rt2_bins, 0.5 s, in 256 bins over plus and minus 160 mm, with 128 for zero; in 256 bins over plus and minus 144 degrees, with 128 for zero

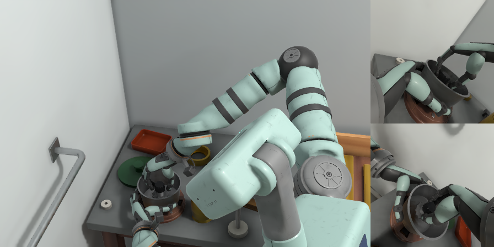R 532 -261 71, 0 0 -100, 94 33 0, 30, tips 13 18 104, 17 61 106, 4 61 105. L 531 -246 46, -8 -98 -17, -100 8 0, 81, tips 13 13 101, 18 -98 99, 3 -96 102. Base. Camera -81 553 1072, 42 -66 -62, -86 -50 -5

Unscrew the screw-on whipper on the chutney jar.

0 129 128 128 128 128 78 161 128 128 128 128 128 128 128 128 128 128 128 128 128 128 128 0 128 128 128 128 128 128 128 128 128 128 128 128
